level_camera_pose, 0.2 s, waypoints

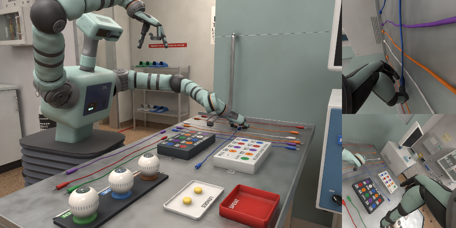R -62 -35 946, 0 100 0, 94 0 -34, 61, tips 13 -11 103, 13 89 104, 5 37 63. L 317 326 1190, 36 67 65, -87 0 49, 10, tips 14 -23 90, 14 -55 91, 5 -36 63. Base. Camera 1194, 0 21 98, 100 0 0
R484491487500600500594500466061t500500500i500500500m500500500 L579582548536567565413500549010t500500500i500500500m500500500 B500500500

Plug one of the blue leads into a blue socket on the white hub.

R484491487500600500594500466060 L579583548536567565413500549010i499500500
